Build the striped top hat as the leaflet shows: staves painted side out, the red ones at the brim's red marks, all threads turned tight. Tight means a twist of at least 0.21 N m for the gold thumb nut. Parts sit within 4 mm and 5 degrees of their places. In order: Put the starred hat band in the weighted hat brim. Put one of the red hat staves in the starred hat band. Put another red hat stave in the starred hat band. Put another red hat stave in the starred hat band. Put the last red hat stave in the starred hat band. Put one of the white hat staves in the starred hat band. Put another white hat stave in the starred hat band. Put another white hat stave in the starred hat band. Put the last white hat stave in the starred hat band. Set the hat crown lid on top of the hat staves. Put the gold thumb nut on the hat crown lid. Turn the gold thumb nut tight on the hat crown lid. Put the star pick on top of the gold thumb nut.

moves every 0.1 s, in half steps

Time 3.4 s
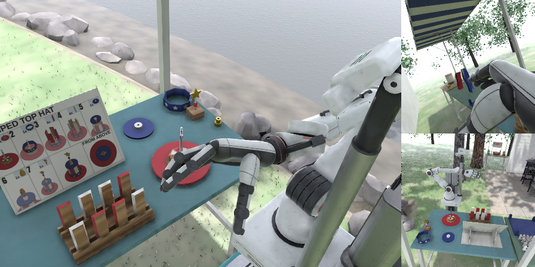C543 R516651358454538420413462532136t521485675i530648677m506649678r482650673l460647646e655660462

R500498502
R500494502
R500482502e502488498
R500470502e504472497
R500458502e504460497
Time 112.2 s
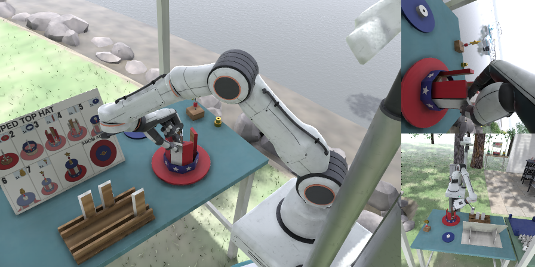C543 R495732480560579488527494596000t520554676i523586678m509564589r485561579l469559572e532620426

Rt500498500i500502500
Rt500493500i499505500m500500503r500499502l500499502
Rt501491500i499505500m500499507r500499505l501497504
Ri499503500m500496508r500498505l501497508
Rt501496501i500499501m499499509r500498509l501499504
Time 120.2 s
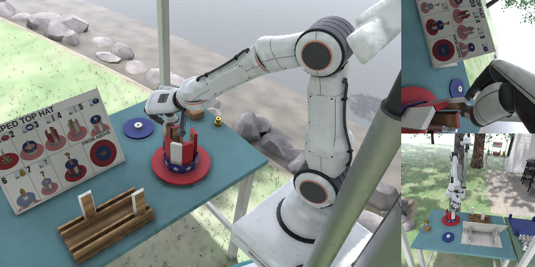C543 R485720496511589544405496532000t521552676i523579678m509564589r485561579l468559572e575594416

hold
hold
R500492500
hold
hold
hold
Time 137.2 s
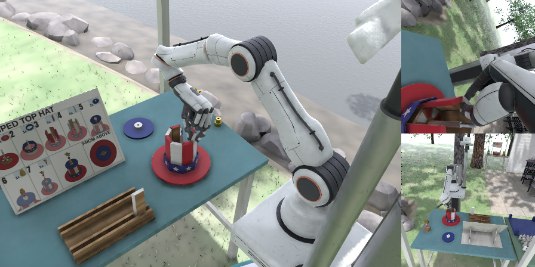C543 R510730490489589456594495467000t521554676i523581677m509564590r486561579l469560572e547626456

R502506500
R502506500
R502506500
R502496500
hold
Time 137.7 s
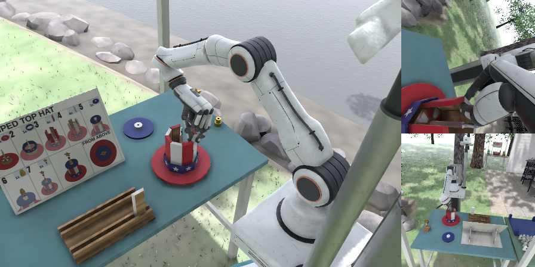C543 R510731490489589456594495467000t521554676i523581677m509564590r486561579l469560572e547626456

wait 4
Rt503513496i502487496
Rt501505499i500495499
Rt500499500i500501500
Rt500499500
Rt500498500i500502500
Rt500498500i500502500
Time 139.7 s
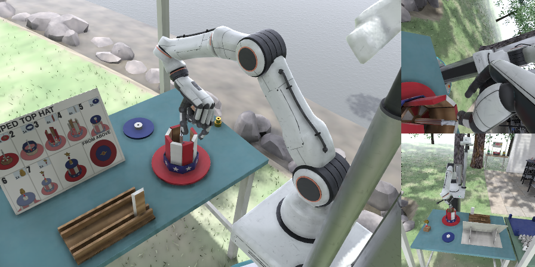C543 R509719483484589457592497460021t521536676i522597678m509561602r486558592l470556582e551619451

R467462412495522507500i499502500m500500503
R456472405493522505500m500501503
R448480404491520505500
R440488406491520505500
R437492410491520507500
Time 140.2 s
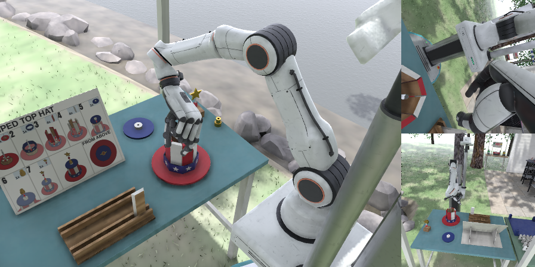C543 R494714457471585457582499443024t521535676i521598678m509562605r486557593l470556584e553610440

R435496412491520507500
R435500412491518509500
R433508415492518511500
R434514417493520511500
R441524428493524509500
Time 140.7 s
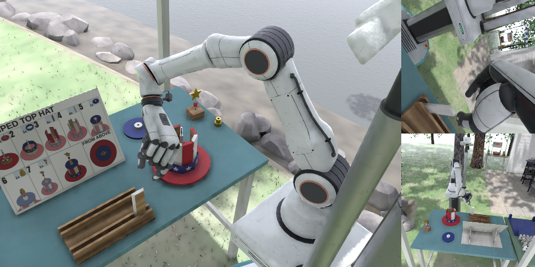C543 R475716434458581458570500429024t521535676i521598678m509562605r486557593l470556584e550608433

R453534440495524507500
R475540465497516507500
R492538487497508505500
R502524498499504504500
hold
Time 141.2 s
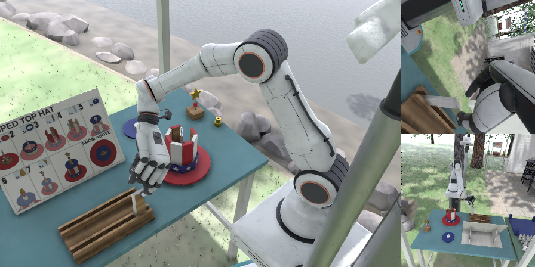C543 R469725428452579462562500422024t521535676i521598678m509562605r486557593l470556584e547610432

R504496499
hold
hold
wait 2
R504498501
hold
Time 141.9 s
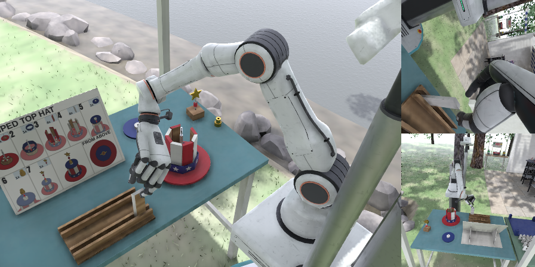C543 R469725428451579462562500422024t521535676i521598678m509562605r486557593l470556584e547610432

hold
hold
R504506499t500504501i500495500
R506518499498498500500
R506524499i500495500
R502524500t500502499
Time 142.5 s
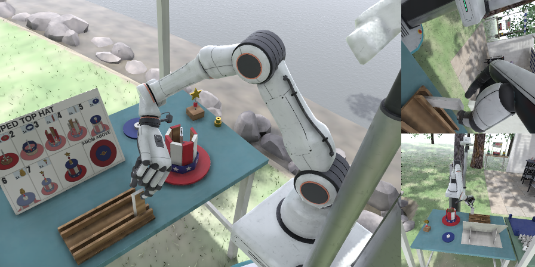C543 R470729428452578460563500422018t522539677i522594678m509562605r486557593l470556584e546611434

R502520500t500508498i501492498m500500497r500501498l501500498
R504512499t500503499i500497499m500500499r499500500l501500500
R504506499t500508498i500493498m500500497r500501498l500500498
Rt501511498i501490498m500500495r500500496l500500496
Rt501511497i502489497l501501496
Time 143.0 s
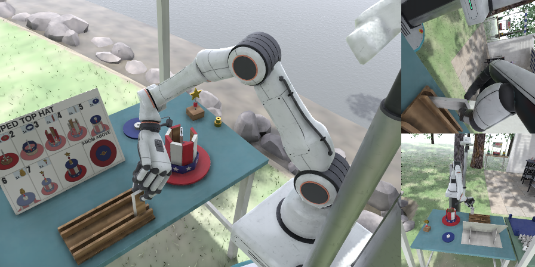C543 R470733428452578460563500422004t522548675i522586676m509562602r486557591l470556582e544613435

Rt499494502i499505502m500500504r500500503l500500503
Rt499493502i499506502
Rt500501500i500499500m500500502r500500501l500500502
Rt501514496i502486496m500500495r500500496l501501496
Rt500500501i499501501m500500501r500500501l501500501
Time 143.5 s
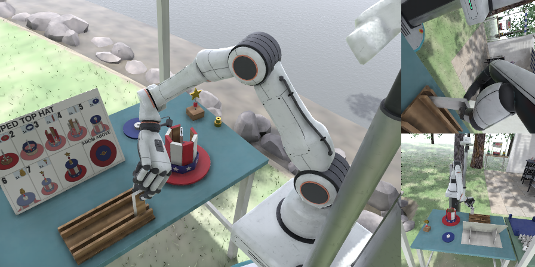C543 R469733428452578461563500422000t522551674i523582676m509562602r486557591l470556582e544613435

Ri498508502
Rt500499500i500501500m499500503r499500502l500499502
Rt501511497i502489497m500500496r500500496l500500497
Rt502518495i503482495r500500496l501500496
Rt499496502i498506502m500500502r500500502l500500501
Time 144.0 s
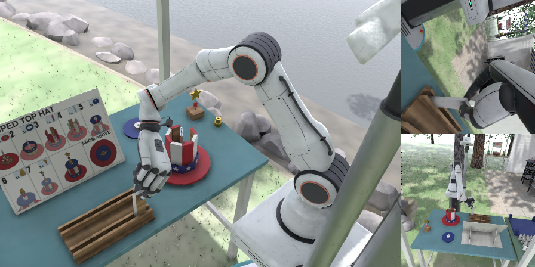C543 R469733428452578461563500422000t522553675i523581676m509561601r486557590l470556581e544613435

Rt499500500i499501500m500500503r500500502l500500502
Rt501507498i501494498m500501499r500501498l500501499
Rt502516495i503484495m500500495r500500496l501501496
Rr500500496
Rm500500496r500500496l501501497
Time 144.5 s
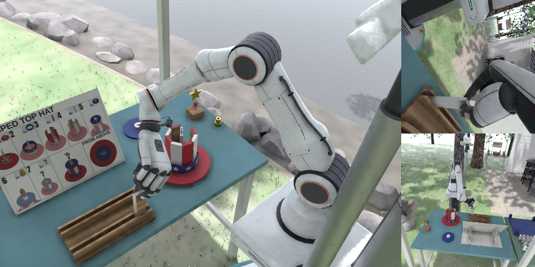C543 R469733428452578461563500422000t522554675i523581677m509562600r486557589l470557580e544613435

Rm500500496r500501496l501501497
Rt501514496m500500496r500501496l500501497
R502492500i502487496m500500496r499501496l500501497
R502476500i502486495m500500496r499501496l500501497
R504456499i502485495m500500496r499501496l500501497
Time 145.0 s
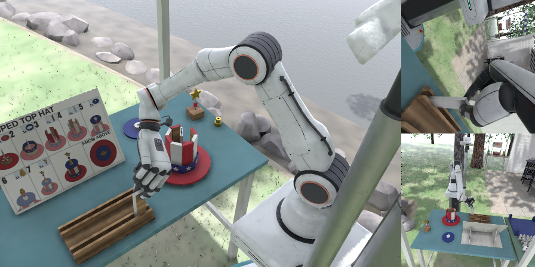C543 R469731428452578460563500422000t522554675i523582677m509562594r486558583l469559575e545612434

R504446501t501514495m500501496r500501497l500501497
R505442503
R510430511500504500500t501515495m500502498r500502499
R521422521500510498500
R538422541498518498500
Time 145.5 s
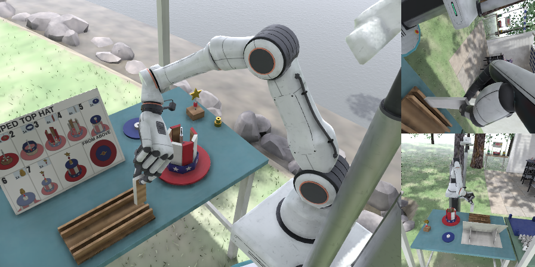C543 R472714430450578463560500420000t522554675i523582677m510564589r486560580l469560572e554605430

R553430559498524498500
R561438570498526498500
R561444574498528498500
R561450576499530496500
R561456574499530496500
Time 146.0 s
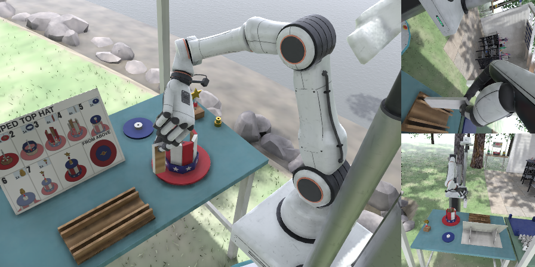C543 R486698450443579476537498407000t522554675i523582677m510564589r486560580l469560572e570598428

R561458576499532496500
R562460580499534496500
R558466581499534496500
R556472583499534494500
R553478587499534494500
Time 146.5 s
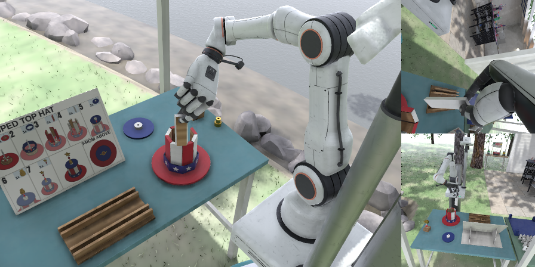C543 R502688473441580493507496400000t522554675i523582677m510564589r486560580l469560572e580595427

R548484592502532498500
R538496596506528499500
R528510599512524500500
R512534595514518502500
R498556583517512504500
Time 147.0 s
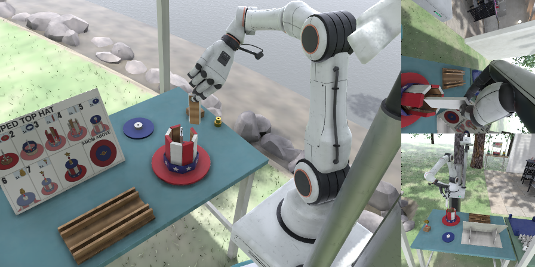C543 R510690500441580511483501401000t522554675i523582677m510564589r486560580l469560572e582598436

R487580563511508505500
R483592539503508504500
R484592516494512503500
R488582498488512504500
R492560485490508503500
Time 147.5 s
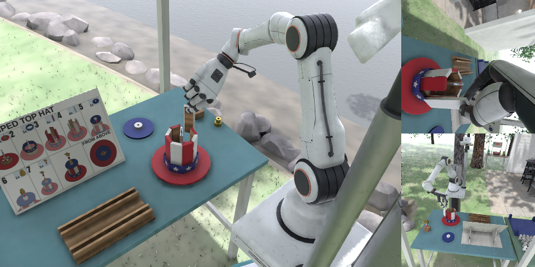C543 R506713509440579514475498403000t522554675i523582677m510564589r486560580l469560572e578606450

R495542482496506503500
R498518486
Rt503515495r499501499
hold
hold
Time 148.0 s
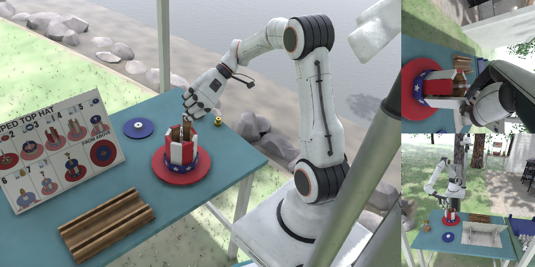C543 R505719507440579514472496404000t522554675i523582677m510564589r485561579l469560572e577607451

hold
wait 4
R499498496
R497500492
R497502490498498500500
R497502490
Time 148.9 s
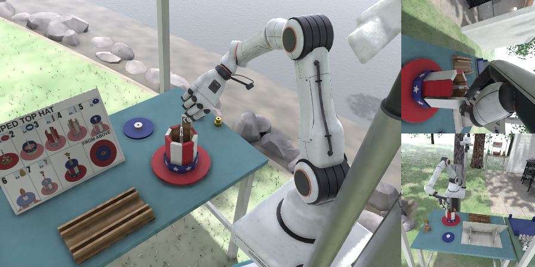C543 R504720506440579513473495404000t522554675i523582677m510564589r485561579l469560572e577607452

R497504490
R497504490
R497502492
R499504494
R501508496
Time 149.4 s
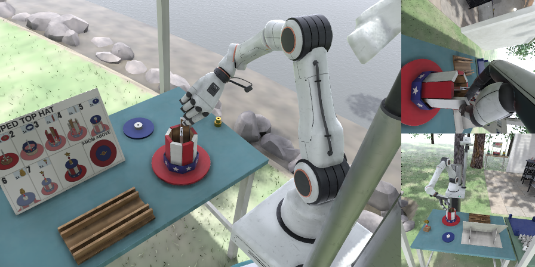C543 R503722504440579513473495404000t522554675i523582677m510564589r485561579l469560572e576607452

R502508498
R502508500
R502508500
R502508498
R502508498
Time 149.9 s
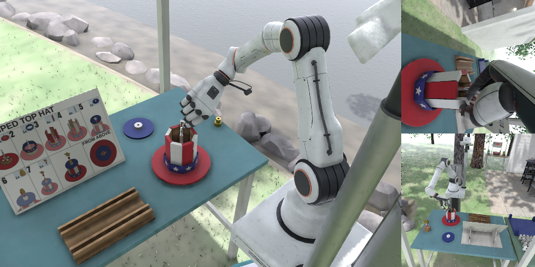C543 R503725504440579513473495404000t522554675i523582677m510564589r485561579l469560572e576609453

R500508498
R500506498
R502506498
R504508499
R502508500
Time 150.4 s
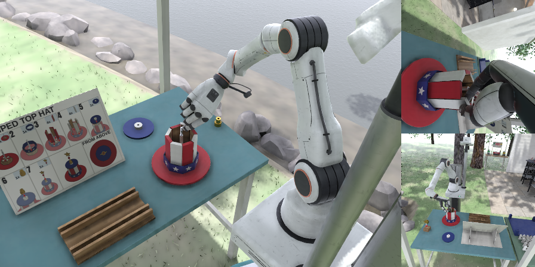C543 R503728504440579513473495404000t522554675i523582677m510564589r485561579l469560572e575610455

R502508498
R502508498
R502508498
R500508500
R502506498
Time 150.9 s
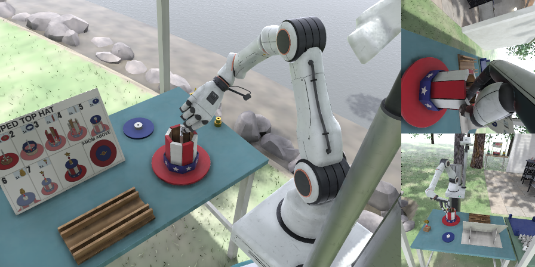C543 R503731504440579513473495404000t522554675i523582677m510564589r485561579l469560572e574611456

R502496498
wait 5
Rt501510497i501490497
Rt500502499i500498499
Rt500499500i500501500
Rt500499500i500501500
Rt500498500i500502500
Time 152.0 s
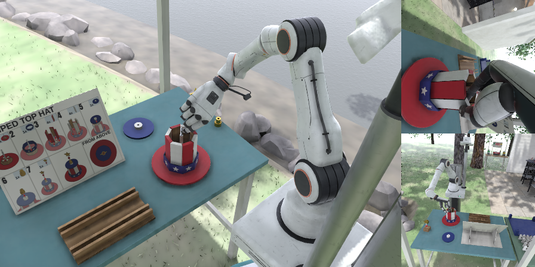C543 R503731504440579513473495404000t522552676i523583677m510564589r485561579l469560572e575611456

Rt501498500i500502500
Rt501497500i500503500
Rt500496500m500499502r500499502l500499502
Rt499495500i499502500m500501505
Rt499496501i499502501m499500507r500497509l501497507
R502490500t500497501m500496508r501498506l501496506
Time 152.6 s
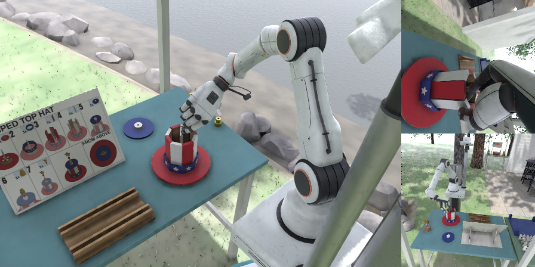C543 R503731504440579513473495404009t522546676i522588678m509564594r486559583l469558575e575611456

R502468500t500498501m499498509r501496506l501498507
R498450502500496498500t500495500i499504500m500501505r500498505l501499506
R492448511501482494500t500490500i499509500m499502505l501501504
R479454525504470487500t500485500i499515500l501500503
R467464541510462482500t500487500i500513500r500501502
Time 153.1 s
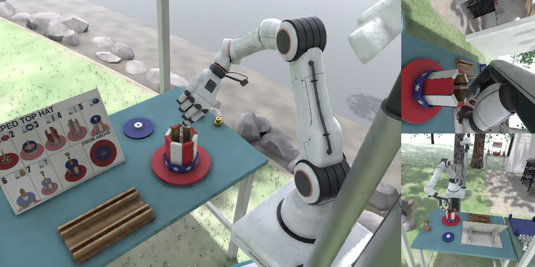C543 R501720507442581507485498401023t521535677i521597678m509563604r486556591l470556584e573611455

R460474544518458481500m500499502r500501502
R454484543523456480500r500501502
R453492537530456482500
R454500531532458483500
R455502527534458483500
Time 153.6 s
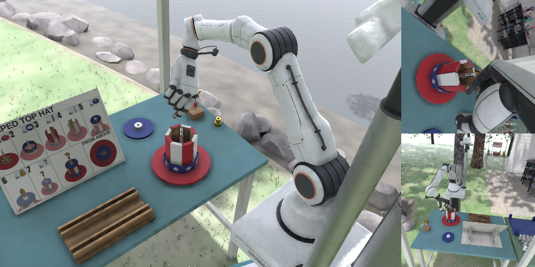C543 R490717518455589505527519405035t521528676i522605678m509562605r486557593l470556585e559622460

R455506525536456483500
R458510520534456485500
R460512516534456485500
R464514515532456485500
R464514515532454483500
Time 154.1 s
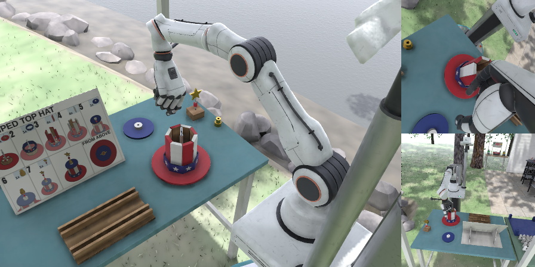C543 R479721523463592515565537434035t521528676i522605678m509562605r486557593l470556585e546628457

R466516515530452484500
R467516513528452484500
R469516512528452484500
R469518512528452482500
R470518514528452482500
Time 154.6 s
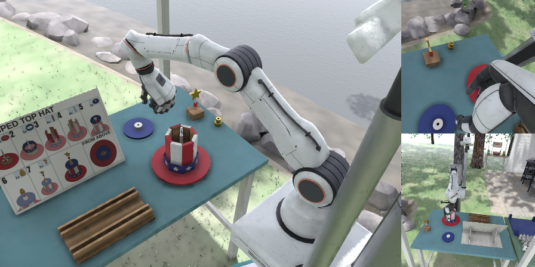C543 R470726528469592523591536481035t521528676i522605678m509562605r486557593l470556585e537631451

R470520514526452482500
R472520514524452482500
R472524514523450480500
R472526516524448482500
R472530518522448485500
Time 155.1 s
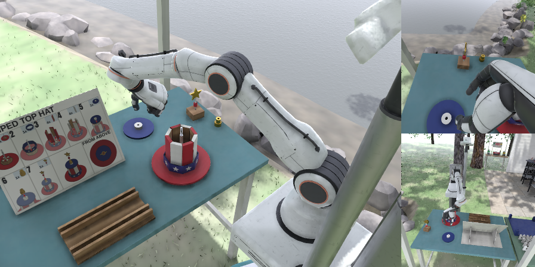C543 R462733533472591529593518532035t521528676i522605678m509562605r486557594l470556585e531633445

R473532520520450485500
R471540520518450487500
R471546522517450492500
R475552522512454496500
R482554519508462499500
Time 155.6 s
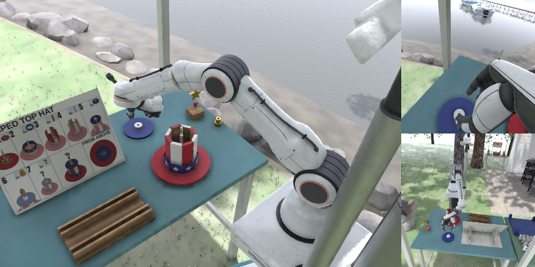C543 R454745539468590529569502572035t521528676i522605678m509562605r486557594l470556585e530635445

R493548511504478501500
R500536502502490502500
R502518500
hold
hold
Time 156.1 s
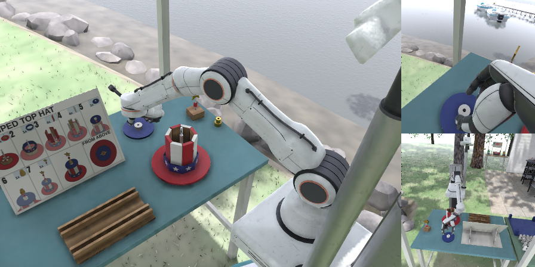C543 R452754541465590527561500579035t521528676i522605678m509562605r486557594l470556585e529638447

hold
hold
hold
R504496499
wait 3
R502506500
R502518500
R502528500
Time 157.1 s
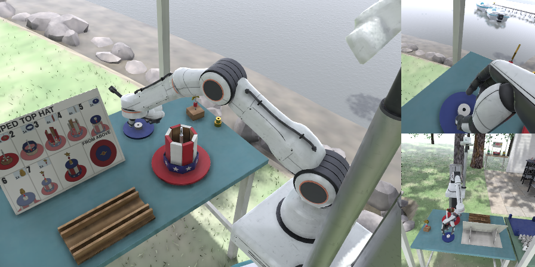C543 R452756541465590527561500579035t521528676i522605678m509562605r486557594l470556585e528639448

R502528500
R504524497
R502514498
R502506500
hold
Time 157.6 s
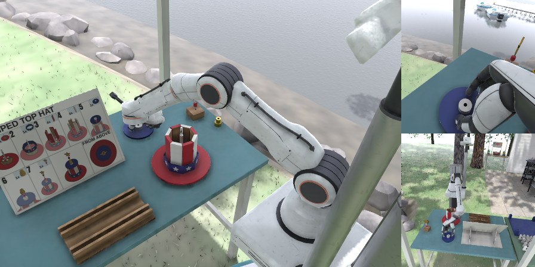C543 R452762541465589527561500579035t521528676i522605678m509562605r486557594l470556585e527643449

R504498499
Rt500503500i500496499
Rt499509500i499491500
Rt499512500i499488500
R502498500t499512500i500489500
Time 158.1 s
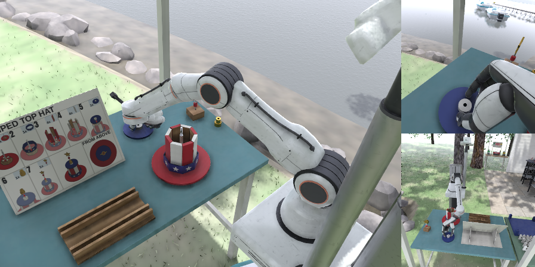C543 R453762541464589527561500579022t522536677i521596678m509562605r486557594l470556585e527643449

Rt500511500i501488500
Rt499498500i500494500
Rt500500499i500499499
Rt500507498i501493497m500500498r500500498l500500498
Rt501516496i502487496m500499495r500500496l501500496
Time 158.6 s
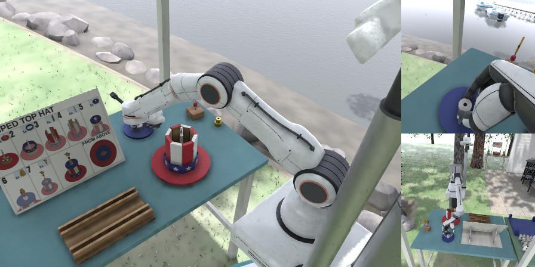C543 R452762541465589527561500579016t522539676i522590678m509562605r486557592l470556584e527643449

Rt501520495i502483495m500499495r500500496
Rm500500495r500500496l501501496
Ri502483495m500500495r500500496l501501496
Rr500501496
Rm500500496r500501496l500501497
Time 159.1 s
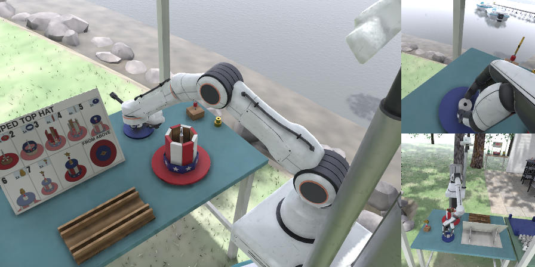C543 R452762541465590527561500579014t522540676i522589678m509562597r486557586l470557578e527643449

Rm500500496r500501496l500501497
R504494499
R506474497m500500496r499501497l500501497
R507448495t500515496i502486496m500501496r499501497l500501497
R518420483500502502500t501513497i502488497r499502498
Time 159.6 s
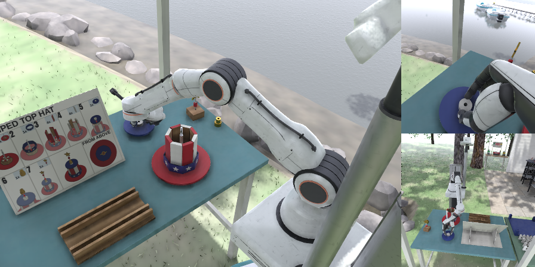C543 R454755540464589527561500579014t521540676i522590678m509562591r486558581l469559573e528639448

R534406469500504500500t501511498i501489497m500502498r500502498l500501498
R545398459500504500500t502513497i502487496r500502499l500501499
R550400454500506498500t502515497i502485496m500501499r500502499
R555402450500506498500t503517496i503483495
R559410445498506498500t503518495
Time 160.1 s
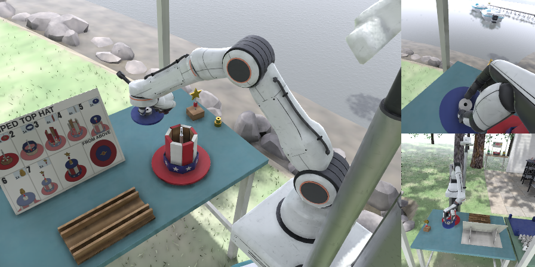C543 R467729527465589530565500576015t521540676i522590678m509564589r486561579l469560572e541616437

R564412438
R565418434500504498500
R569426432500504498500
R570434427498504498500
R576446422
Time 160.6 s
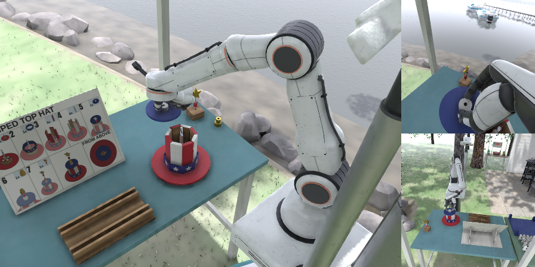C543 R485709508466589531567500574015t522541676i522590678m509564589r486561579l469560572e562599421

R577458420500502498500
R572480425
R565502432498500498500
R541524460498498498500
R518534483498498498500
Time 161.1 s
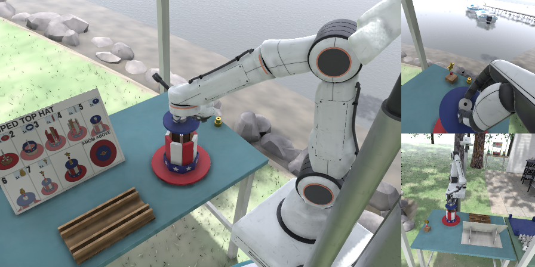C543 R501709492466589531567499575015t522541676i522590678m509564589r486561579l469560572e579592410

R504524497
hold
hold
hold
hold
R500500498498500500500
